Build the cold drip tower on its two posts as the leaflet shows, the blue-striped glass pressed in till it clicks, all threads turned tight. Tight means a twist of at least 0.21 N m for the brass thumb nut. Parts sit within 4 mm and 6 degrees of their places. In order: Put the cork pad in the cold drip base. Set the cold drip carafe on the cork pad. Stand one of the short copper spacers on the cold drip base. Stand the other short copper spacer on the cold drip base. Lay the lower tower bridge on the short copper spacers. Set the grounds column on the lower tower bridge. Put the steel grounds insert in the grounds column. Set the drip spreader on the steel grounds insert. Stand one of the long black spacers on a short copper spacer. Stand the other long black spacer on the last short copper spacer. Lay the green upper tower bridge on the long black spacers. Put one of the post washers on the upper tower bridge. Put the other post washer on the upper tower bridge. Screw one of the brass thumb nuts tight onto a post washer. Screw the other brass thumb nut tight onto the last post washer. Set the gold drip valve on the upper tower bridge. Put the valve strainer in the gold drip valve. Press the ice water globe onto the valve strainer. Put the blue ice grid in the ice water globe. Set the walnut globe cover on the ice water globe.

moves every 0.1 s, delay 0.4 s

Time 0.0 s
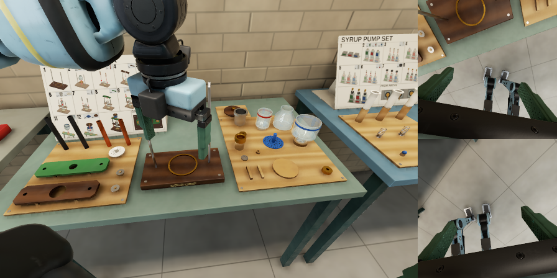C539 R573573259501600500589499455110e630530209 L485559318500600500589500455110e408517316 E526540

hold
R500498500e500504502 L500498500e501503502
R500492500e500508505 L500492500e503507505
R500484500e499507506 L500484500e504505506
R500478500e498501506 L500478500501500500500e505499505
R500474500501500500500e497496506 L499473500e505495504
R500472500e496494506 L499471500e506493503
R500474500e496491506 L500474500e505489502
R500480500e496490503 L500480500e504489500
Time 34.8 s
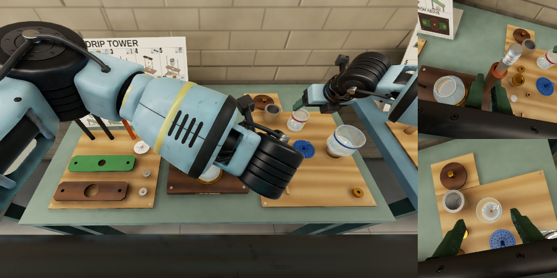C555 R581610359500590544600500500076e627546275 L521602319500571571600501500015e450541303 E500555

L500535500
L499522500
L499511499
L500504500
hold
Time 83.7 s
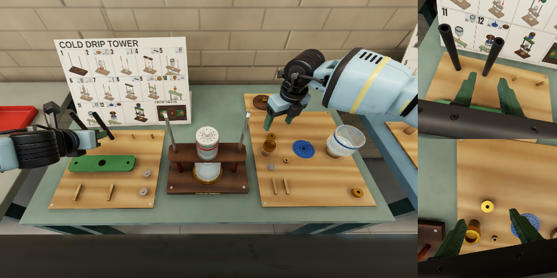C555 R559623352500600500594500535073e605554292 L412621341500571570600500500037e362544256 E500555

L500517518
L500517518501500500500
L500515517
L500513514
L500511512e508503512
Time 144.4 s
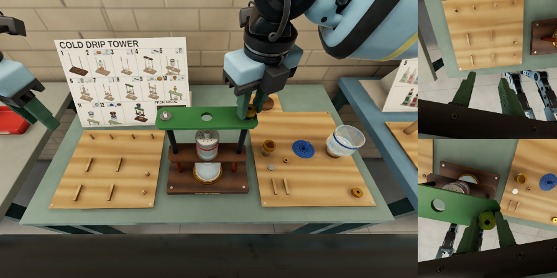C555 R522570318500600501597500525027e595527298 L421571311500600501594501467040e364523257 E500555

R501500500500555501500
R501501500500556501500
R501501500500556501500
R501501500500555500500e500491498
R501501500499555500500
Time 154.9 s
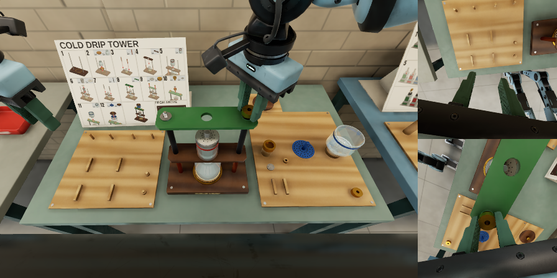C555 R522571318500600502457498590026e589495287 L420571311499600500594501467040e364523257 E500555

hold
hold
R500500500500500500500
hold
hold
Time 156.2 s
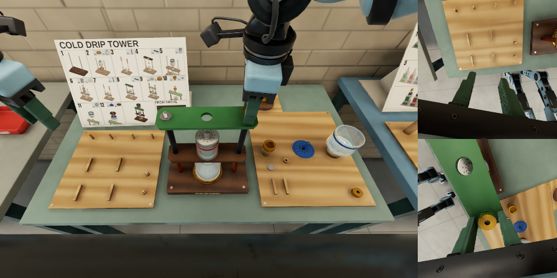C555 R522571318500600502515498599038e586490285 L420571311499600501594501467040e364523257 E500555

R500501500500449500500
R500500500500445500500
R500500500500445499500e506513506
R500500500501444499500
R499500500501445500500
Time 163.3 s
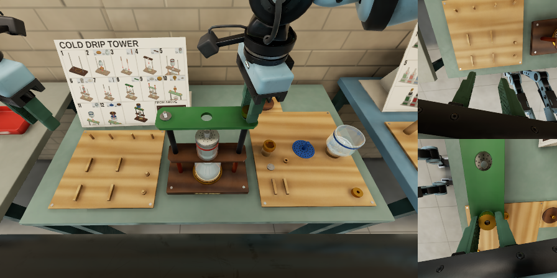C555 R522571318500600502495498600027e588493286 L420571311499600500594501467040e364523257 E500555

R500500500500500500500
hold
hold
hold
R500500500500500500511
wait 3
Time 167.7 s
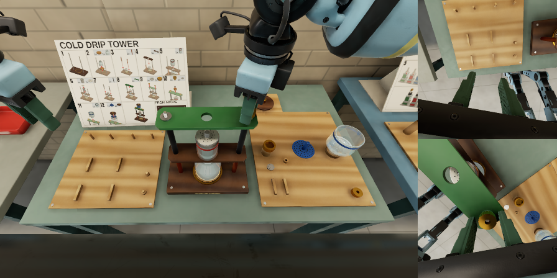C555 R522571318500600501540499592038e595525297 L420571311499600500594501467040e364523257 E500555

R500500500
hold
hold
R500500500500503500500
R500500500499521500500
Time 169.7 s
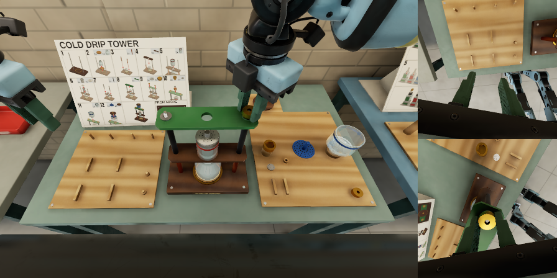C555 R521571318500600501542501409026e595515295 L421571311500600501594501467040e364523257 E500555

R501501499499555500500
R501501499499555500500
R501501499499556501500
R501501499499554501500e499488495
R501501499499544500500
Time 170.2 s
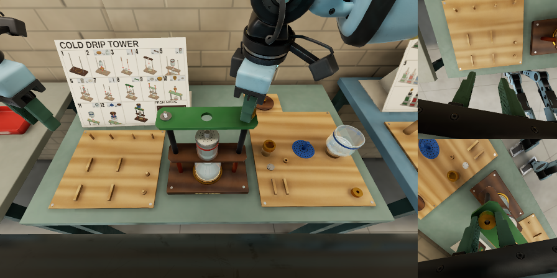C555 R521571318500600502442501418026e594510293 L421571311500600500594501467040e364523257 E500555

R501501499499534500500
R501501499499529500500
R500501499499528501500
R500501499499527501500
R500501499499527501500
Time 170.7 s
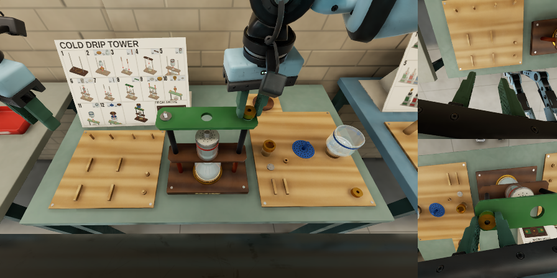C555 R522571318500600502400500498026e593505291 L421571311500600501594501467040e364523257 E500555

R500501499500528501500e498491496
R500501499500528501500
R500501499500527501500
R500501499500527501500
R500501499499527501500
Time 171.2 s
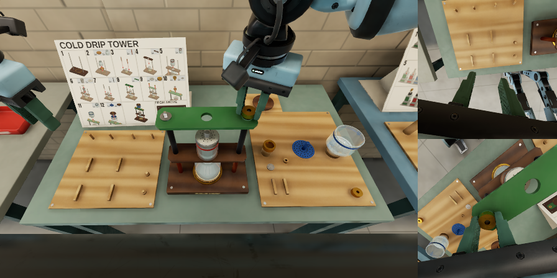C555 R522571318500600502413499549026e592501290 L420571311499600500594501467040e364523257 E500555

R500501499499527501500
R500501499500527501500
R500501499500527500500
R500501499500527500500
R500501499500527500500e495490495
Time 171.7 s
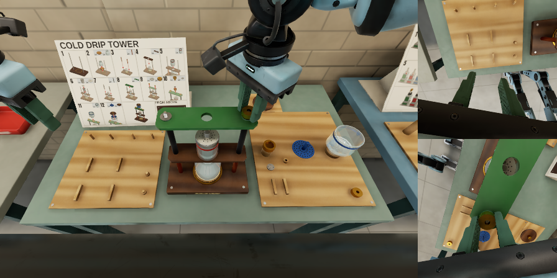C555 R522571318500600501449499586026e590498289 L420571311499600500594501467040e364523257 E500555

R500501499500525501500
R500501499500521501500
R500501500500513500500
hold
hold
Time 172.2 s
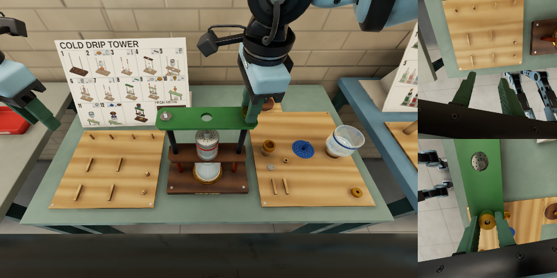C555 R522571318500600502498498600026e588493286 L420571311499600500594501467040e364523257 E500555

R500501500500499500512
hold
R500500500
R500499500500500500500
R500499500500498500500
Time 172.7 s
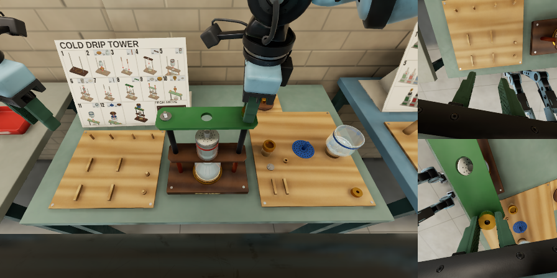C555 R522571318500600502514498599026e587493286 L420571311499600501594501467040e364523257 E500555

R500500500500479500500
R500500500500457500500
R500500500500447500500
R500500500501445499500e506513506
R500500500501445499500
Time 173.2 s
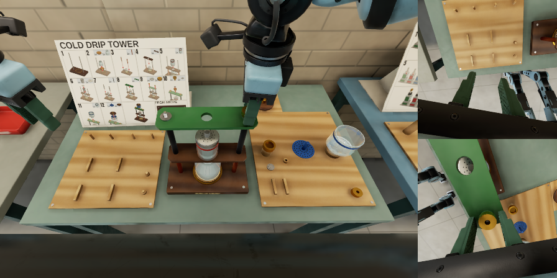C555 R522571318500600501509499600038e588494287 L420571311500600501594501467040e364523257 E500555

R500500500500445500500
R500500500500445500500e504512505
R500500500501445500500
R499500500501445500500
R500501500500447499500
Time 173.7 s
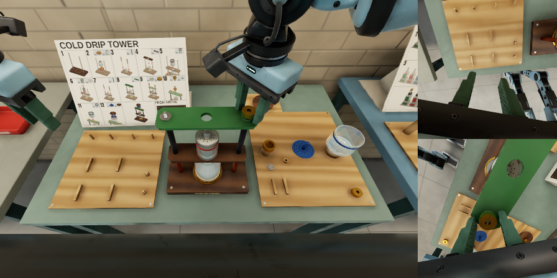C555 R522571318500600501421499561038e592502290 L420571311500600501594501467040e364523257 E500555

R500500501500466499500
R500500500500487500500
hold
hold
R500500500500501500462
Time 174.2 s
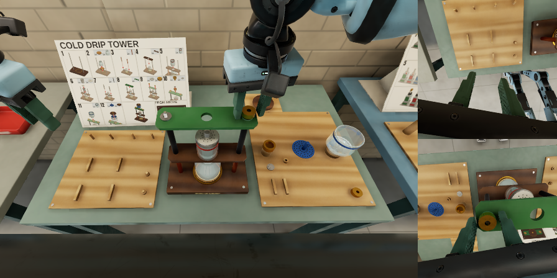C555 R522571318500600501406500465038e594508293 L420571311499600500594501467040e364523257 E500555

hold
hold
hold
R500500500500501500500
R500500500500510500500e498494498
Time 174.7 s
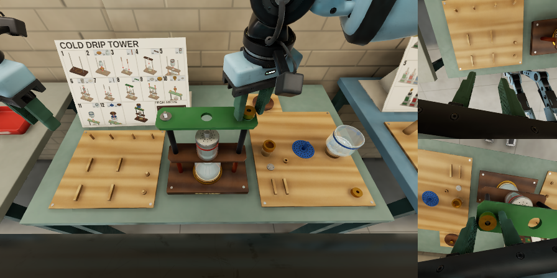C555 R522572318500600501407500463028e594508293 L420571311499600500594501467040e364523257 E500555

R500500500500521500500
R500500500500527500500
R500500500500528500500
R500500500500527500500
R500500500500527501500
R501500500500528501500
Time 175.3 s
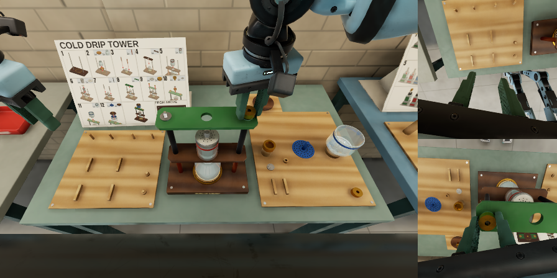C555 R522571318500600501401500483027e593506292 L421571311499600500594501467040e364523257 E500555

R501500500500528501500e498491496
R501500500500527500500
R501500500500527500500
R501500500499528501500
R501500500499527501500
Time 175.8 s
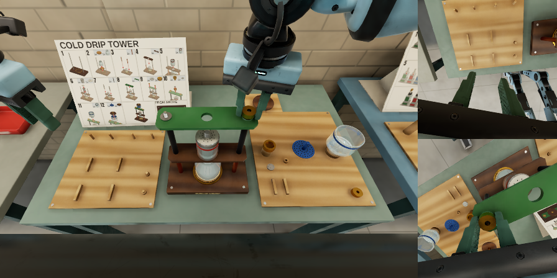C555 R521571318500600502406499535027e592502290 L421571311500600500594501467040e364523257 E500555

R501500500500521500500
R501500500500514500500
R500500499500510500500
R500500499500510500500
R500500499500510500500
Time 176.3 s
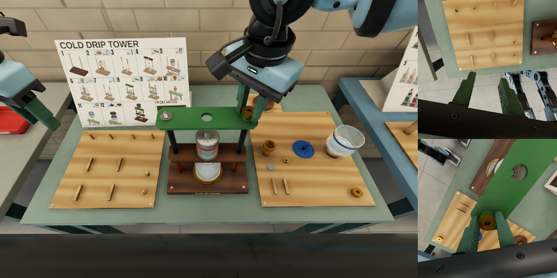C555 R521572318499600501434499576026e591499289 L420571311500600500594501467040e364523257 E500555

R500500499500509500500
R500500500500509500500
R500500500500500500500
hold
hold
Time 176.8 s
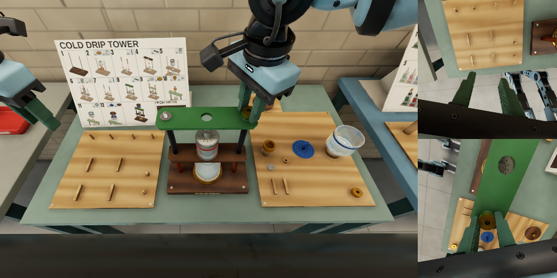C555 R521572318500600502450498587026e590498289 L420571311499600500594501467040e364523257 E500555

hold
hold
R500500500500502500500
R500500500500505500500
R500500500500505500500
hold
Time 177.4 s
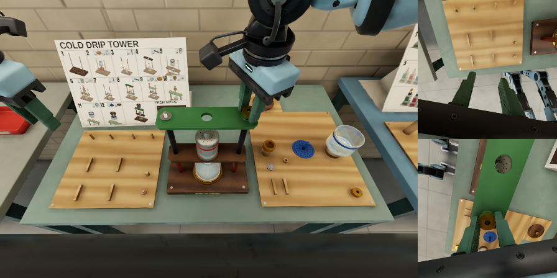C555 R521572318500600502452499588026e590498289 L420571311499600500594501467040e364523257 E500555

hold
R500500500500501500520
hold
hold
hold
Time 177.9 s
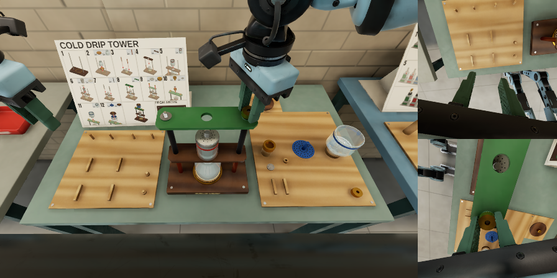C555 R521572318500600502456499590026e590498289 L420571311499600500594501467040e364523257 E500555

R500494500
R501482499500498500500
R509476498500487500500
R521478495500471500500
R533486493500460500500
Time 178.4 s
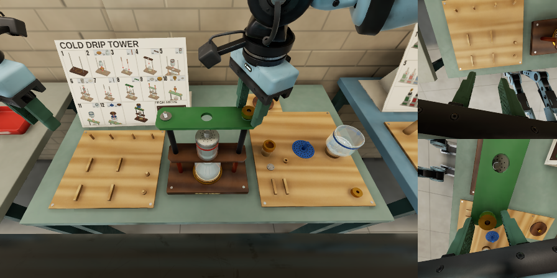C555 R521571318500600501456499590046e590498288 L420571311499600500594501467040e364523257 E500555

R539496492500455499500e538512486
R541505491500454499500e538516485
R540512491500454499500e537521485
R538518492500454499500e535524485
R536522492500454500500e532525484
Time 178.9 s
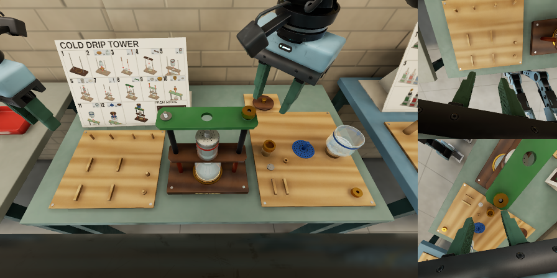C555 R534562315500600502415499553046e604500283 L420571311500600501594501467040e364523257 E500555

R534525492500454500500e528525484
R532528492500454499500e526524483
R531529493500453499500
R531529493500454499500
R531529493500454500500
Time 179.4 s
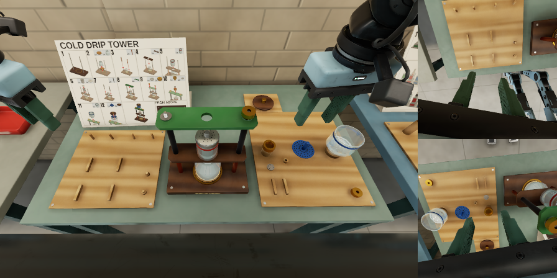C555 R555572310499600501405500469046e623513274 L420571311500600501594501467040e364523257 E500555

R531529493500454500500e519521477
R532528493501454500500e518518474
R532527493501454500500e516517474
R533527493500454499500
R533527494500453499500
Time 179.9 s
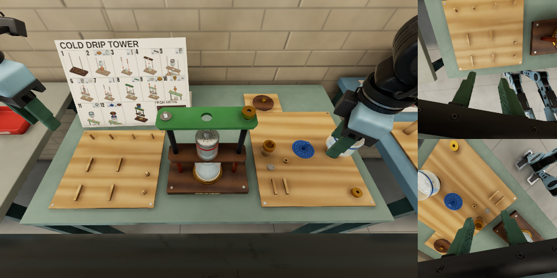C555 R572588306499600500463500407046e635526263 L420571311500600501594501467040e364523257 E500555

R533527494500453500500
R533527494500454500500
R533527494501454499500
R533527494501454499500
R532527494500454500500
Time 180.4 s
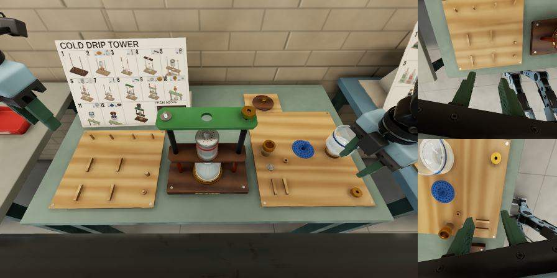C555 R590603303499600500548500412046e643536248 L420572311500600500594501467040e364523257 E500555

R531527495500455500500
R525524496500462499500
R518518497500472499500
R510511499500483500500
R504504499500493500500
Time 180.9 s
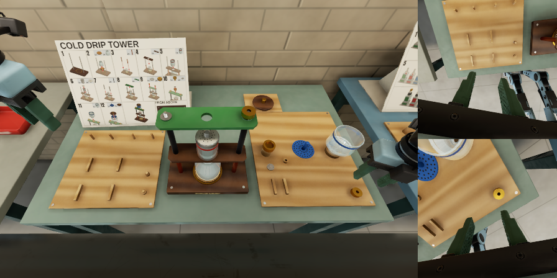C555 R608618299499600500598501479046e646541236 L420572311500600501594501467040e364523257 E500555

hold
hold
hold
R500509502
R500518503
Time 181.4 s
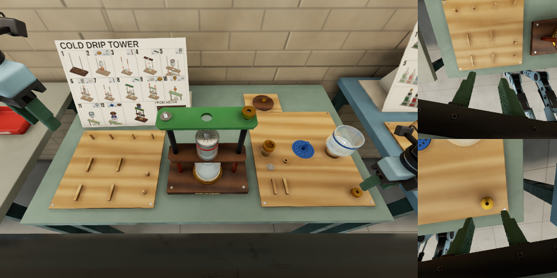C555 R613624298500600500600500508046e646542235 L420572311499600501594501467040e364523257 E500555

R499524503500499500500
R499526503
R500524502
R500521502
R500517501501500500500
R500513500
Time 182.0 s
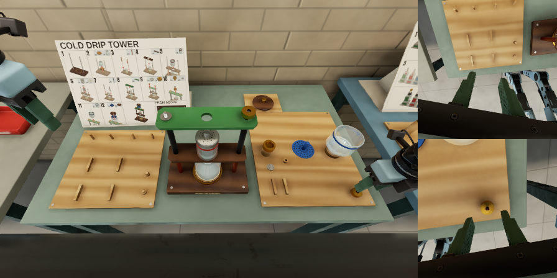C555 R613632299500600500600500509046e645544240 L420572311499600500594501467040e364523257 E500555

R500507499e499497505
Re499497504
hold
hold
R500500500500500500460
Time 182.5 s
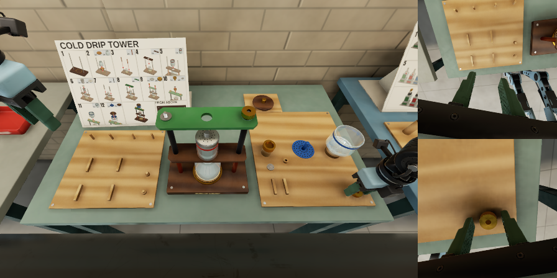C555 R613642300500600500600500509046e644545244 L420572311499600500594501467040e364523257 E500555

R500500500500500500460
R500500500500500500460
R500500500500500500470
hold
hold
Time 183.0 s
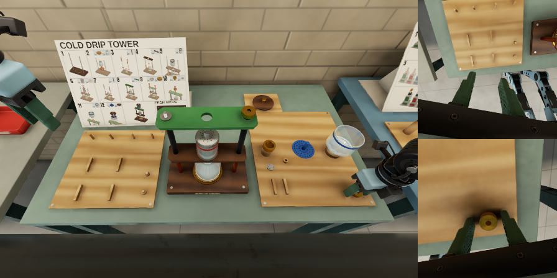C555 R613641300500600501600500509030e644544244 L420571311499600501594501467040e364523257 E500555

R500498500
R499487500500499500500
R496473500500498500500
R485463500500495500500
R474458499500493500500
R465459498499492500500
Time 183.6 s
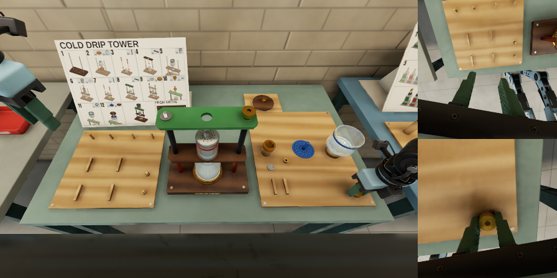C555 R612639300500600501600500509026e644544243 L420571311499600500594501467040e364523257 E500555

R461463498499492500500
R459466498500492500500
R457466498500492500500
R456467498499491500500e491484529
R456468498499491500500
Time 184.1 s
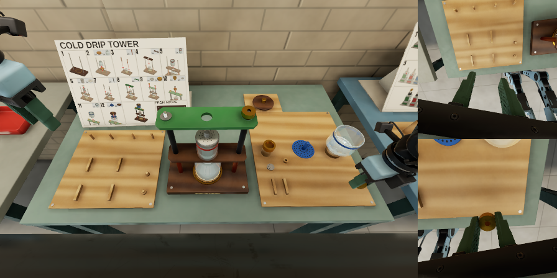C555 R598618299500600501598500521026e644541242 L420571311499600500594501467040e364523257 E500555

R456469498500492500500
R455470498500492501500
R455470498500492501500e477479536
R455469499500492500500e472476536
R454470499500492500500e469477535
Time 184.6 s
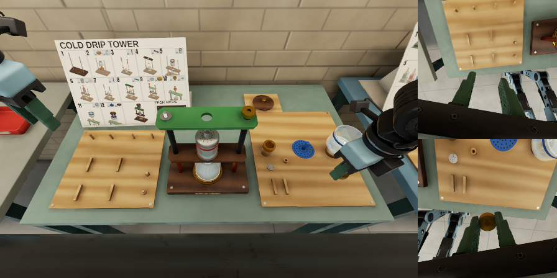C555 R574600298501600501593499537026e638533258 L420571311499600500594501467040e364523257 E500555

R454471499499492501500e467478532
R454472500499492501500e463478530
R453472501500492500500e460476528
R453475503500491500500e457480526
R451476506500491501500e455482523
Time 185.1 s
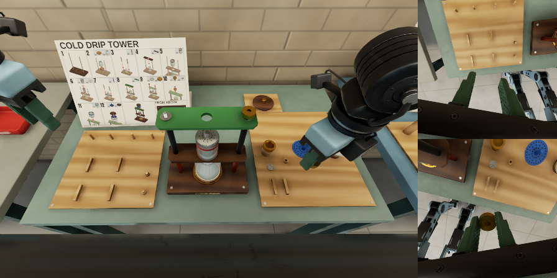C555 R549583298500600501586499550026e623521277 L420571311499600500594501467040e364523257 E500555

R451480509500492501500e453486521
R450483512500492500500e452489519
R450486515500492500500e450493517
R450488517501492501500e452497514
R450489519501492501500e452499511
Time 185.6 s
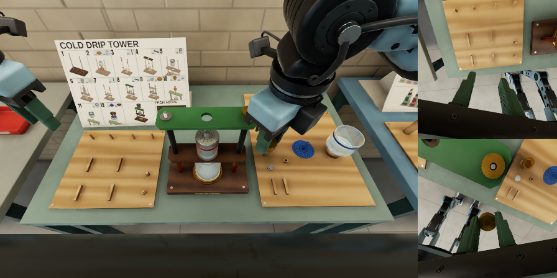C555 R523570300500600500577500563026e598510291 L420571311499600500594501467040e364523257 E500555

R451491520501492500500e450500508
R452492521501492500500e450501505
R455492520501492501500e453502502
R465494516500494501500e463501499
R477497511500496500500e476502498
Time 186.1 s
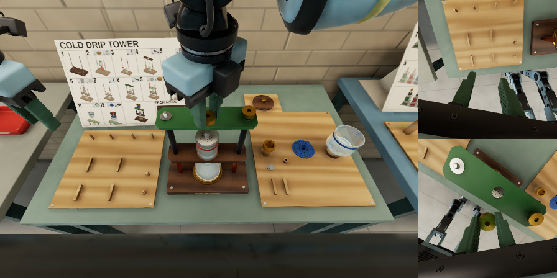C555 R492563311501600501565499576026e570508298 L420571311499600500594501467040e364523257 E500555

R489498506501498500500
hold
hold
hold
hold
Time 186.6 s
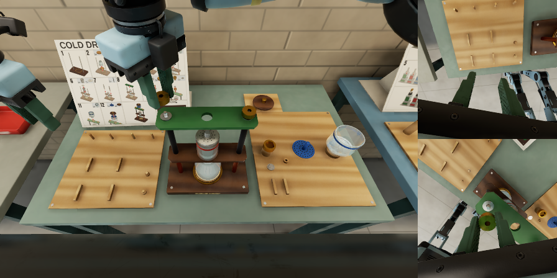C555 R479560317501600501559499581026e553509298 L421571311499600500594501467040e364523257 E500555

R500503501
R500505501
R501506501500500501500
R501505500
R500505500
R500505501
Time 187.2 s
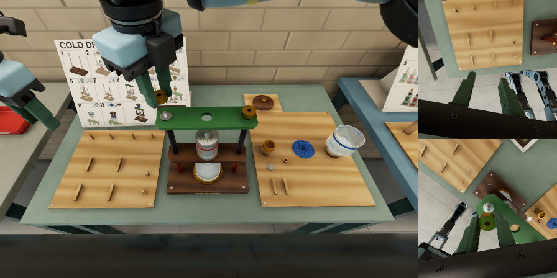C555 R479561317500600501559499581026e553509298 L420571311499600501594501467040e364523257 E500555

R500506501
R500506501
R500505501501500500500
R500505500
R501505500
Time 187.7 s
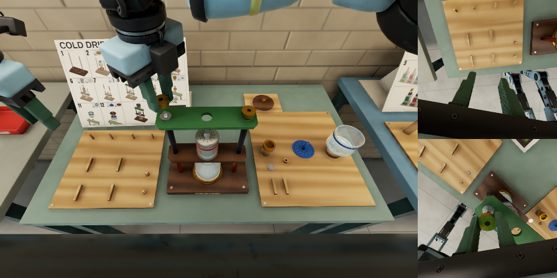C555 R479564318499600501559500581026e554511299 L420571311500600500594501467040e364523257 E500555

R501506501500500501500
R500506501
R500505500
R500504499
R500505500
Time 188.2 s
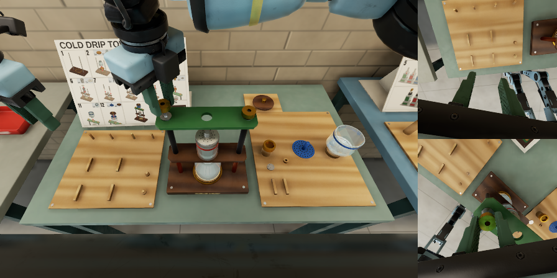C555 R479567318499600502559499581026e554512300 L420571311500600500594501467040e364523257 E500555

R500506500
R500505500
hold
R500500500
hold
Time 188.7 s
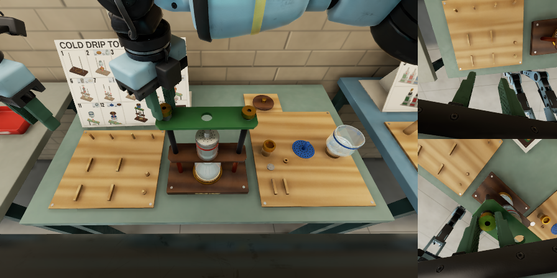C555 R479570318499600502559499581026e554514300 L420571311500600501594501467040e364523257 E500555

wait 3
R500500500500504500500
R500500500500523500500
R500500500499544501500
R500500500499553501500e499489496
R500501500498555501500
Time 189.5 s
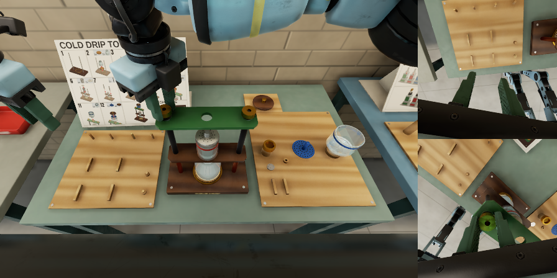C555 R479570318499600502561499580026e554514300 L420571311499600500594501467040e364523257 E500555

R500501500498555502500
R500501500498555502500e499488495
R499501500498556502500
R499501500499555501500
R499501500499555501500
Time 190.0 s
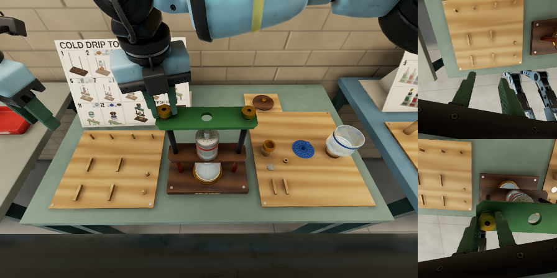C555 R479570318499600502600501508026e554509299 L420571311499600501594501467040e364523257 E500555

R499501500499555501500
R499501500499555501500e496486492
R499501500499555502500
R499501500499556501500
R499501500499556501500
